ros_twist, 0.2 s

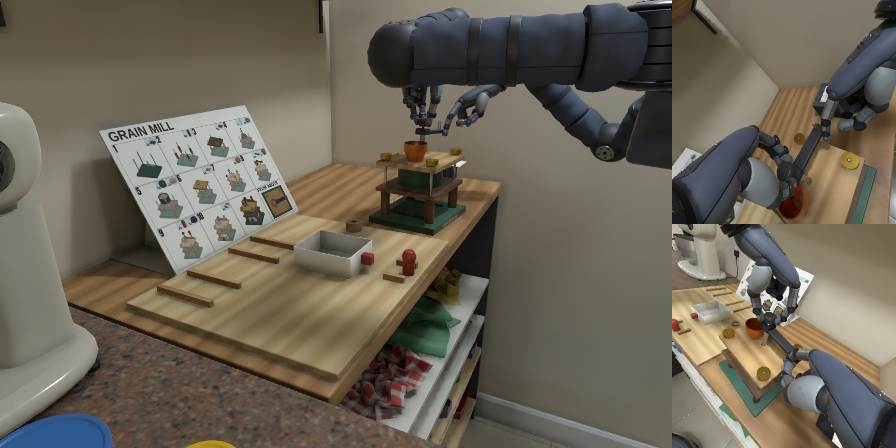R 530 -71 1094, -22 26 -94, 77 64 0, 0, tips 32 78 95, 29 110 121, 5 40 64, -10 37 59, -22 37 54. L 567 64 1140, 0 1 -100, -95 31 0, 20, tips 15 -30 124, 23 -64 125, 6 -66 125, -10 -43 56, -22 -42 51. Camera -155 956 1308, 71 -61 -35, -65 -76 -1

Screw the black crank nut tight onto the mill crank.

right_twist: {linear: {x: 0.000, y: 0.000, z: 0.000}, angular: {x: 0.00, y: 0.00, z: 0.00}}
right_gripper: {position: 0.000}
right_thumb: {thumb_x: 0.000, thumb_y: 0.000, thumb_z: 0.000}
right_index: {index_x: 0.000, index_y: 0.000, index_z: 0.000}
right_middle: {middle_x: 0.000, middle_y: 0.000, middle_z: 0.000}
right_ring: {ring_x: 0.000, ring_y: 0.000, ring_z: 0.000}
right_little: {little_x: 0.000, little_y: 0.000, little_z: 0.000}
left_twist: {linear: {x: -0.001, y: -0.002, z: -0.004}, angular: {x: 0.00, y: 0.01, z: -1.79}}
left_gripper: {position: 0.006}
left_thumb: {thumb_x: 0.002, thumb_y: -0.006, thumb_z: 0.000}
left_index: {index_x: 0.000, index_y: 0.000, index_z: 0.000}
left_middle: {middle_x: -0.002, middle_y: 0.007, middle_z: -0.001}
left_ring: {ring_x: 0.000, ring_y: 0.000, ring_z: 0.000}
left_little: {little_x: 0.000, little_y: 0.000, little_z: 0.000}
